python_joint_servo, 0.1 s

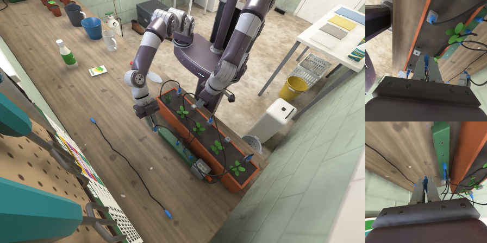R joints -25 59 -1 59 38 50 -78, 575 163 1049, 8 55 -83, -99 16 1, 12. L joints 18 -4 25 112 18 49 -110, 356 234 1110, 5 -23 -97, 98 19 0, 12. Torso joints 772. Base. Camera 794 479 1700, -44 -32 -84, -71 69 10
right.servo_j([-0.433, 1.033, -0.009, 1.022, 0.655, 0.864, -1.354])
right.gripper.move(0.012)
left.servo_j([0.322, -0.066, 0.439, 1.959, 0.311, 0.862, -1.912])
left.gripper.move(0.012)
torso.move(0.772)
base.move(0.000, 0.000, 0.000)

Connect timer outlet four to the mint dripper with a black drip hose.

right.servo_j([-0.449, 1.075, -0.003, 0.989, 0.703, 0.865, -1.418])
right.gripper.move(0.000)
left.servo_j([0.396, -0.090, 0.471, 2.011, 0.491, 0.842, -2.007])
left.gripper.move(0.000)
torso.move(0.775)
